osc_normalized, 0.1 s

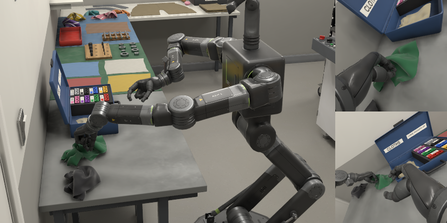R 465 -121 1020, 52 74 -42, 82 -58 0, 46, tips 15 16 125, 24 77 125, 6 77 125, -10 40 66, -22 39 60. L 684 35 890, 1 -1 -100, -61 79 -1, 0, tips 16 -44 125, 25 -53 126, 6 -51 126, -10 -40 66, -21 -39 60. Base. Camera 679 1623 1808, -18 -88 -44, -98 20 -1

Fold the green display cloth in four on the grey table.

[0.000, 0.000, 0.000, 0.000, 0.000, 0.000, 0.04, 0.000, 0.000, 0.000, 0.000, 0.000, 0.000, 0.000, 0.000, 0.000, 0.000, 0.000, 0.000, 0.000, 0.000, 0.000, 0.000, 0.000, 0.000, 0.000, 0.000, 0.000, 1.00, 0.006, -0.018, 0.003, 0.001, 0.009, 0.002, 0.000, 0.009, 0.002, 0.000, -0.006, -0.014, -0.001, -0.006, -0.007, 0.000, 0.000, 0.000]
